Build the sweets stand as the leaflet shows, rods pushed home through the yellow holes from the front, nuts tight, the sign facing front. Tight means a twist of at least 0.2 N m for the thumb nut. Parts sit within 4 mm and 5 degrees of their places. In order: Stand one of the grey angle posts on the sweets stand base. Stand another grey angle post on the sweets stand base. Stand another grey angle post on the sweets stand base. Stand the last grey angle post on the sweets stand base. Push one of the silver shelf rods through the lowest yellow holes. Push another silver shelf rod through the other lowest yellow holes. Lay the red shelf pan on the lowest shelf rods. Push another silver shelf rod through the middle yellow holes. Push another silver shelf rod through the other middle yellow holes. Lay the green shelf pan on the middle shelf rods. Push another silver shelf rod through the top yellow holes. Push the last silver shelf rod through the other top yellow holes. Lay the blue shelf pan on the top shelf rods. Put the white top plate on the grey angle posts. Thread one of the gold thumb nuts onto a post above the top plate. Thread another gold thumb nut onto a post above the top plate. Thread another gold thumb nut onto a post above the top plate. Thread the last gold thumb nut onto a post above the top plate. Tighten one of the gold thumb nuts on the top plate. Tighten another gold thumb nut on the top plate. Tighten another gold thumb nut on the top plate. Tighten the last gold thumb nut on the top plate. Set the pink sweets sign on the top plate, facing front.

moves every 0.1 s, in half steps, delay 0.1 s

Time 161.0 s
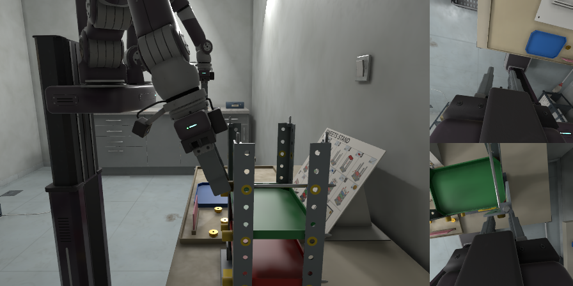C511 R499541363537593500500500400032e454433402 L487516592499600500500500400034e448404573

R425478537
R447498576
R475520614
R491532633
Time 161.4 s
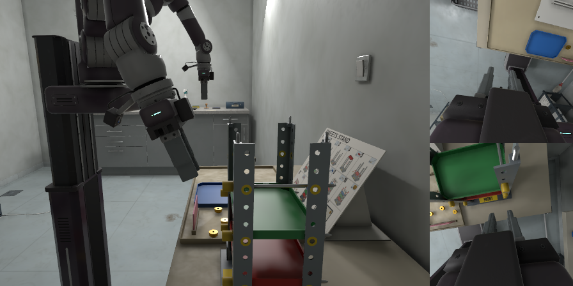C511 R487539374538592499500499400027e450425407 L487515592500600500500500400034e448404573

R494534635503500503500
R494536635
R494536635
R494536635
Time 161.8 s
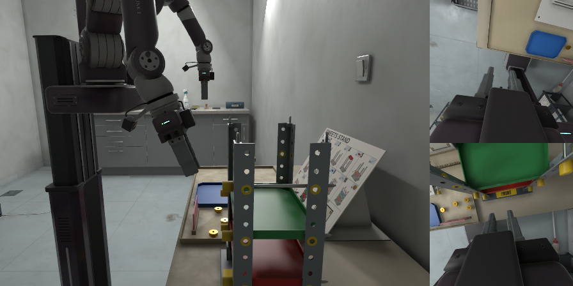C511 R487546402537593500499500400027e456425417 L487516592499600500500500400034e448404573

R495534634501498498500e544526560
R502538632e557534563 Le502500501
R513546625e567546576 Le503500503
R529556618
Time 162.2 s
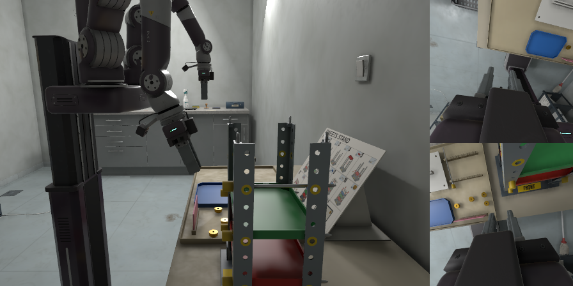C511 R487554429537593500500500400027e467433432 L487516592500600500500500400034e449404573

R543562611
R554568604
R560572600
R564572598504500498500
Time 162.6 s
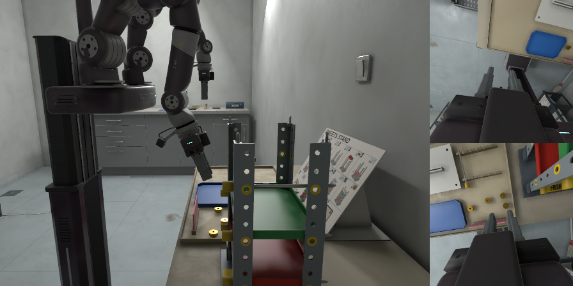C511 R496569451536593499500499400027e482447453 L487516592500600500500500400034e449404573

R566572596
R564572595
R563570594
R553560580
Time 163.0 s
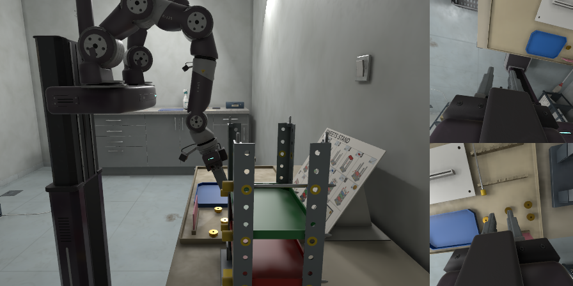C511 R509584471536593500500500400027e488463473 L487516592500600500500500400034e448404573

R541546563
R525524536
hold
hold
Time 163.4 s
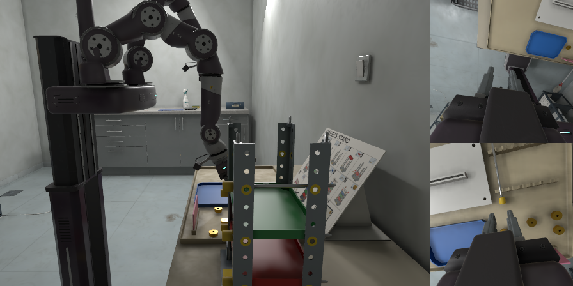C511 R516593481536593500500500400027e488470480 L487516592500600500500500400034e448404573

R500498500
hold
hold
hold
hold
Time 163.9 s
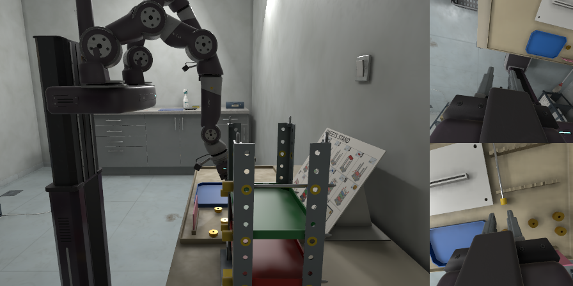C511 R517593482537593500500500400027e488470480 L487516592500600500500500400034e448404573

R498498496
R499498494
hold
R500500497
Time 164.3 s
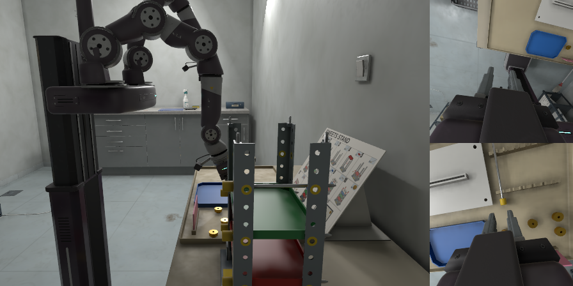C511 R517593481537593500500501400027e489470479 L487516592500600500500500400034e448404573

hold
hold
R509522495
R520544491498500499500
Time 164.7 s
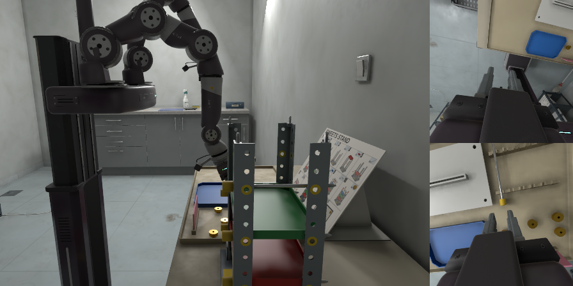C511 R518595481537593500500500400027e489472479 L487516592500600500500500400034e448404573

R523550491
R522544492
R517536496
R510526498
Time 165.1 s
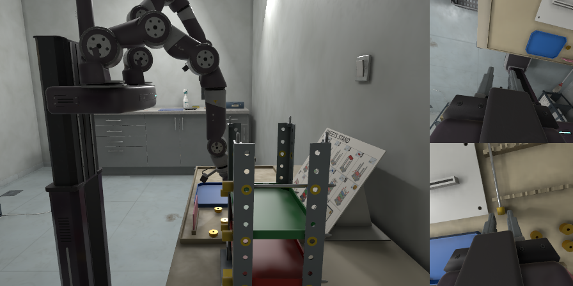C511 R523605479537593500500500400027e490482478 L487516592500600500500500400034e448404573

R501514498
hold
hold
R500498500500500500474
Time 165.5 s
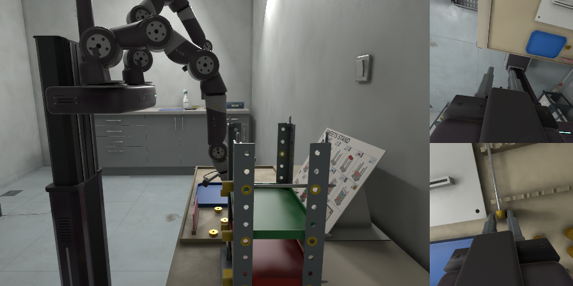C511 R523607479537593500500500400027e490484477 L487516592500600500500500400034e448404573

hold
hold
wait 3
R494476498
R488450498
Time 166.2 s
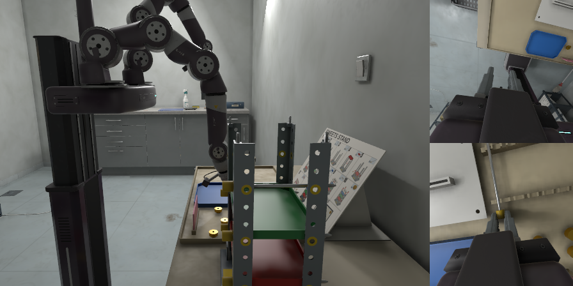C511 R523606479537593500500500400017e490483477 L487516592500600500500500400034e448404573

R480426496
R470414493
R454410480
R440416463
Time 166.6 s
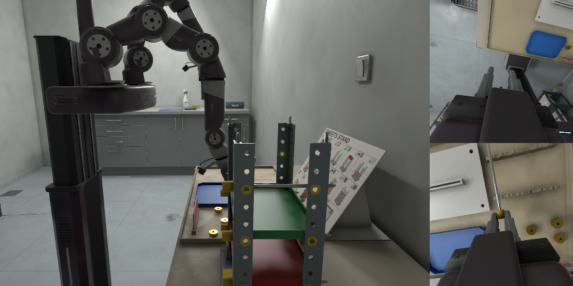C511 R518591478537593500500500400017e488465477 L487516592499600500500500400034e448404573

R430424447499500502500
R423432436
R419436432
R417436431
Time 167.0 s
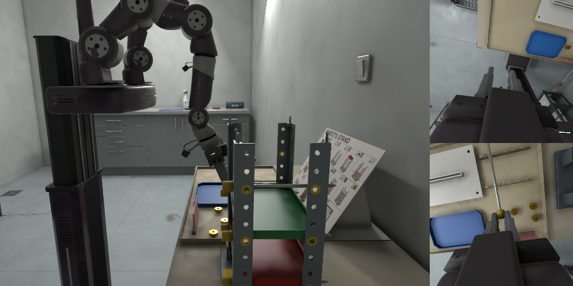C511 R504575468537593500500500400017e484450466 L487516592499600500500500400034e449404573

R416436432
R416436432
R417436434
R419436432e443442409 Le499500502
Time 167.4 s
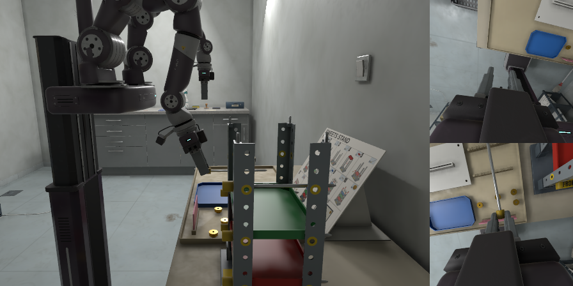C511 R487561454537593500500500400017e474437449 L487516592499600500500500400034e449404573

R417438431
R416438432
R413436433
R416436432
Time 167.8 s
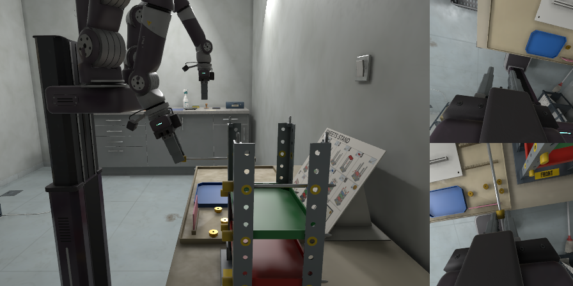C511 R470548441537593501500501400017e455424430 L487516592499600500500500400034e449404573

R420438431e366430477
R431442427e380436504
R456462427497500503500e430460499 Le500496500
R487484432
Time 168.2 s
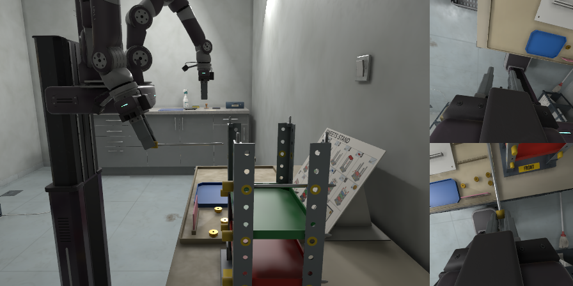C511 R455535426538592500500500400017e432412426 L487515592500600500500500400034e449404573

R503496456
R503498481
hold
hold
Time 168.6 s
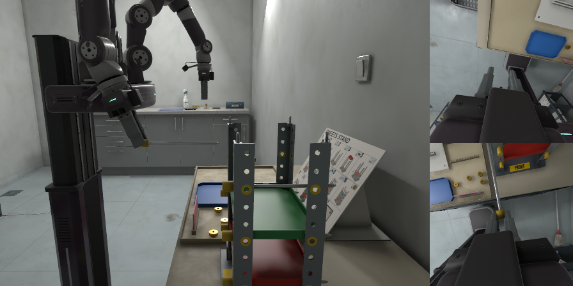C511 R455535419537593500500500400017e431411424 L487516592500600500500500400034e449404573

hold
hold
hold
hold
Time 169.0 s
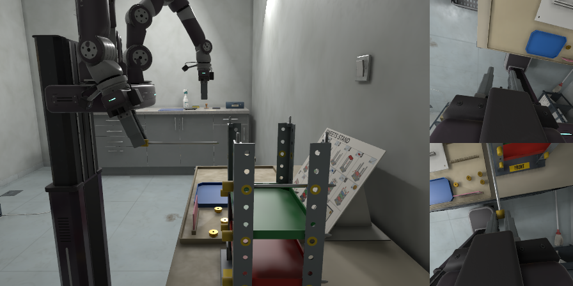C511 R455534419537593500500500400017e431411424 L487516592500600500500500400034e449404573

R500500500
R502500501
hold
R499498502
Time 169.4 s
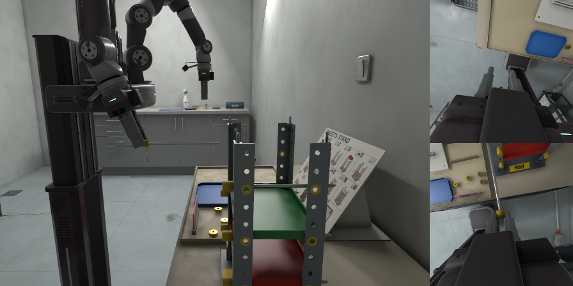C511 R455535419537593500500500400017e432412424 L487516592500600500500500400034e449404573

hold
hold
R506516484
R513534469
R516534469
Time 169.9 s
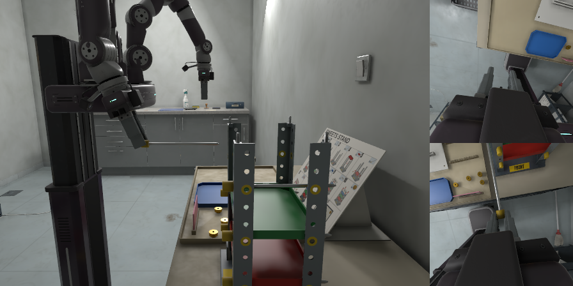C511 R456537417537593500500500400017e433415420 L487516592500600500500500400034e449404573

R518520478
R518508491
R518500500
R519496503
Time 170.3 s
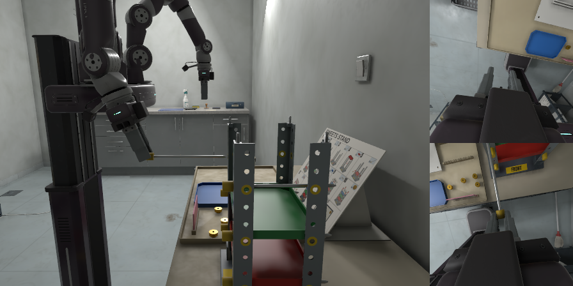C511 R460541413537593500500500400017e437418418 L487516592500600500500500400034e449404573

R519496503
R513498500
hold
hold
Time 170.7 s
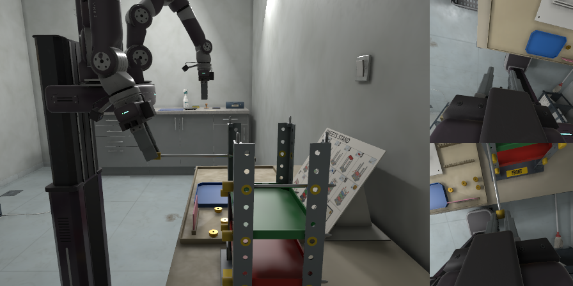C511 R463541413537593500500500400017e439418419 L487516592500600500500500400034e449404573

hold
hold
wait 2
R496498502
hold
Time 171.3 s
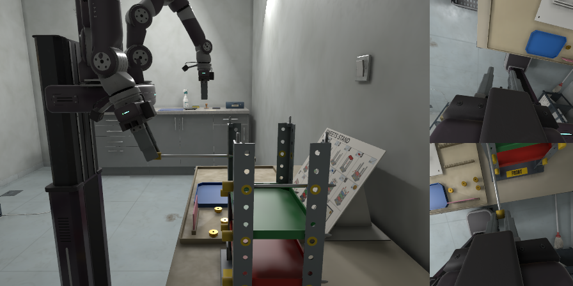C511 R463541413537593500500500400017e439418419 L487516592500600500500500400034e449404573

hold
hold
R528500500
R560500500
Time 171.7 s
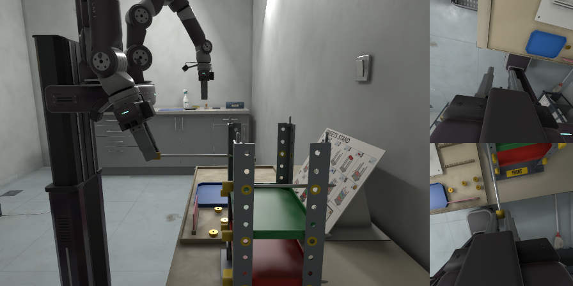C511 R463541413537593500500500400017e440418419 L487516592500600500500500400034e449404573

R582500501
R590500502
R591500503
R587498502
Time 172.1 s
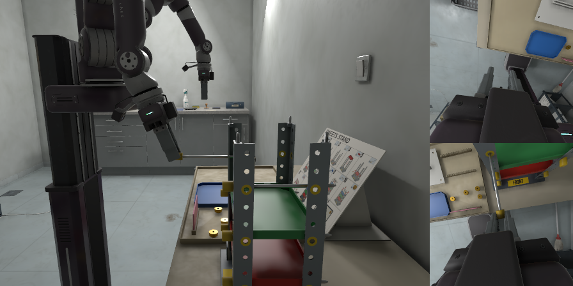C511 R480542413536593500500500400017e453419423 L487516592500600500500500400034e449404573

R572498500500500497500
R555498499
R537496499
R523496501
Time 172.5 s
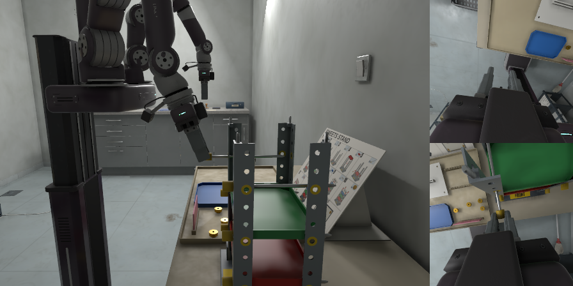C511 R495542413537593500500500400017e461421425 L487516592500600500500500400034e449404573

R516496500
R514498502
hold
R503498500
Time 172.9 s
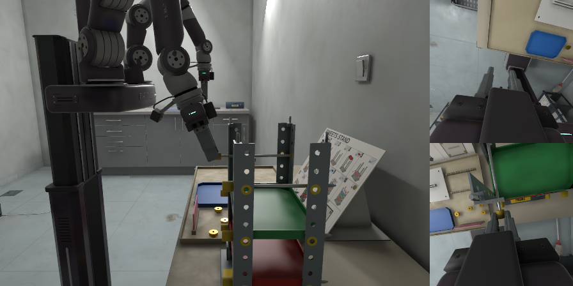C511 R498542413537593500500499400017e462421426 L487516592500600500500500400034e449404573

hold
hold
hold
hold
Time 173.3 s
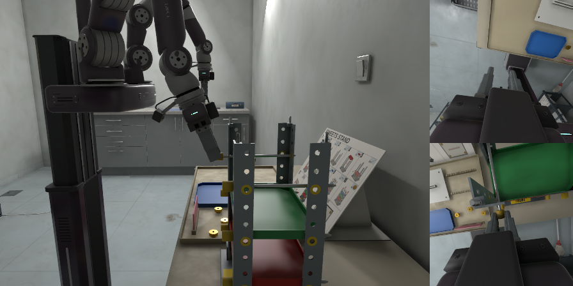C511 R499542413537593500500499400017e463421426 L487516592500600500500500400034e449404573

R504498501
R512498502
R514498502
R516498500
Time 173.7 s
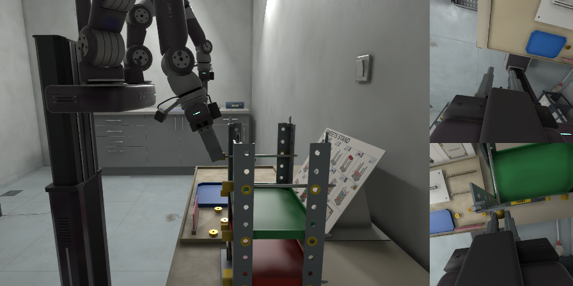C511 R501542413537593500500499400017e464422426 L487516592500600500500500400034e449404573

R516496500
R513498500
R507498501
hold
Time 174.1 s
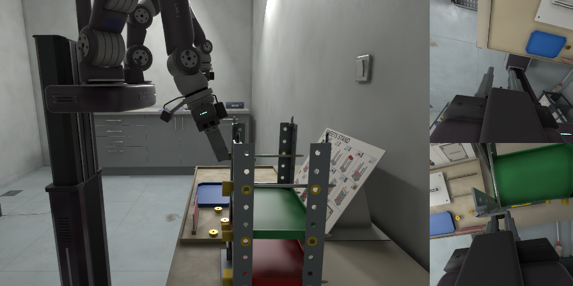C511 R503542412537593500500499400017e465422426 L487516592500600500500500400034e449404573

hold
hold
R499498502
R494498501
R492498501
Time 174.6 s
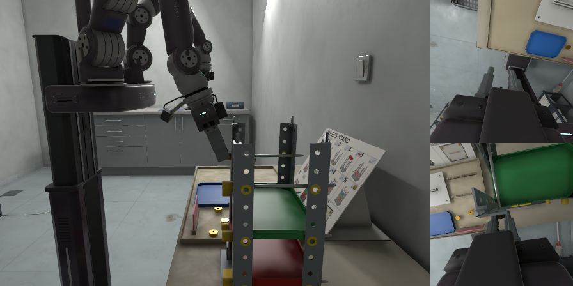C511 R503542413537593500500499400017e465422426 L487516592500600500500500400034e449404573

R490498499500500500515
hold
hold
hold
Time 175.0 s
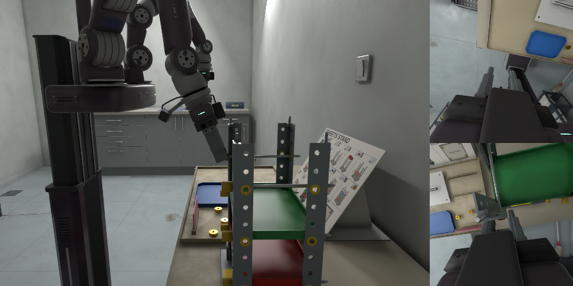C511 R502542412537593500500499400032e465422426 L487516592500600500500500400034e449404573

R493496502
R476490501
R455482501500502500482
R433476509496506505500
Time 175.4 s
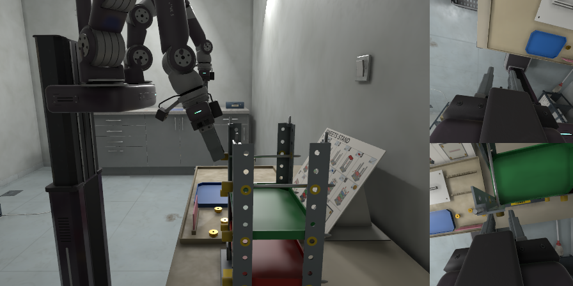C511 R498540412537593499500499400020e461420426 L487516592499600500500500400034e449404573

R421476523491514511500
R433494561496528515500
R452516601504540517500
R467530624511546515500
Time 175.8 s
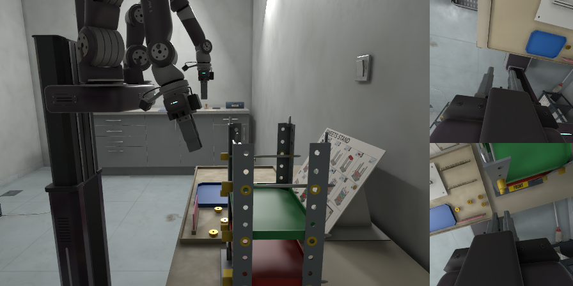C511 R485539424528596491481496402014e455416439 L487516592500600500500500400034e449404573

R476538629517548511500e503528583 Le498500499
R480548627520548507500e529534568
R483556624523548506500e545540561 Le500502500
R488562620523546506500
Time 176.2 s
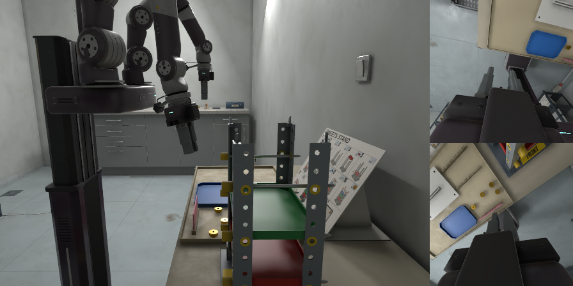C511 R481549449518598494448505415014e459423455 L487516592500600500500500400034e448404573

R492566619522546508500
R491568617519548508500
R489568616515548510500
R489568616512548510500
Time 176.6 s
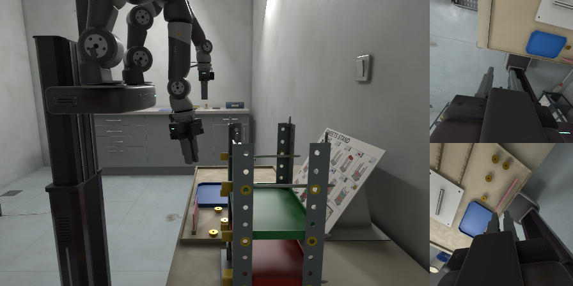C511 R479563473511599500422508439014e468436473 L487516592500600500500500400034e449404573

R491568614511548512500
R490568612507548511500
R490568609504548511500e498570592 Le502500501
R490566609502548507500e502568595
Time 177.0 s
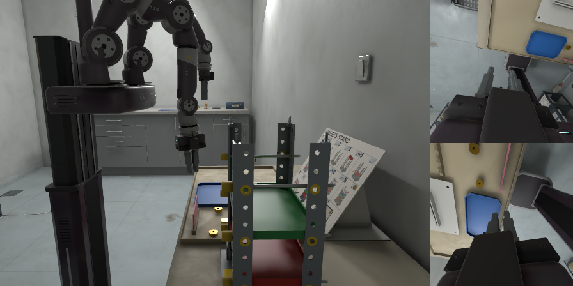C511 R478578496503600500405503470014e471451493 L487516592500600500500500400034e449404573

R493562606502546504500
R495552590502538504500
R499538570503528503500
R501518540504516501500
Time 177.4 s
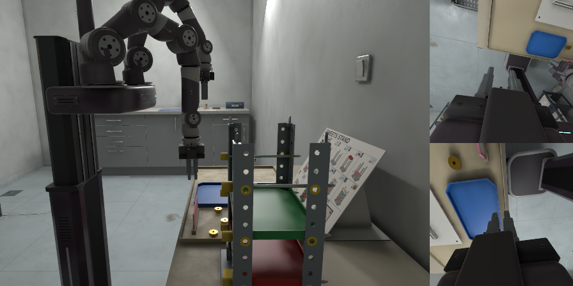C511 R477590514500600499400500497014e471463509 L487516593500600500500500400034e449404573

R500504516503506500500
hold
R500500500
hold
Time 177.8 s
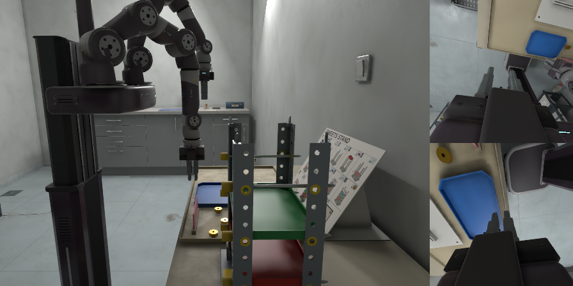C511 R477590516500600500400500500014e470464510 L487516592500600500500500400034e449404573

hold
hold
hold
R500498497
R498498496
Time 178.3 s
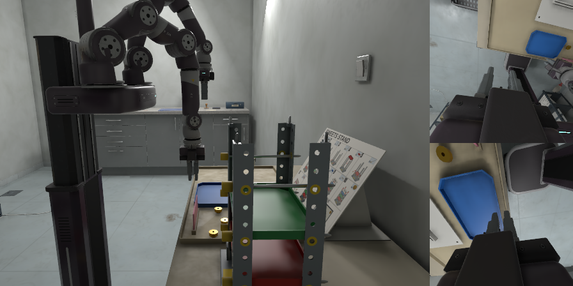C511 R477590516500600500400500500014e470464510 L487516592500600500500500400034e449404573

R498498496
hold
hold
R502530494
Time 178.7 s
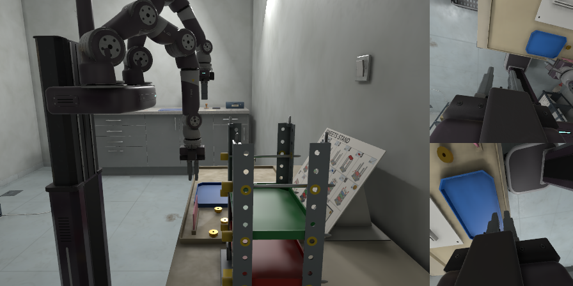C511 R477590516500600500400500500014e470464509 L487516592500600500500500400034e449404573

R508562491
R509570489
R508558494
R505544497
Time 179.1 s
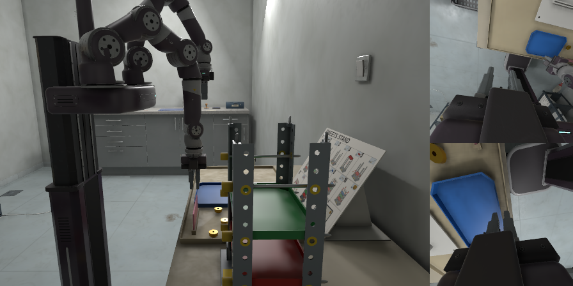C511 R479602515499600500400499500014e472477508 L487516592500600500500500400034e449404573

R501532498
R498516499
R498504499
hold
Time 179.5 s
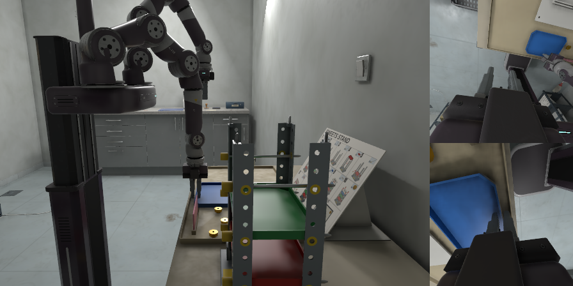C511 R479608514499600500400499500014e472481508 L487516592500600500500500400034e449404573

R498500499500500500487
hold
hold
hold
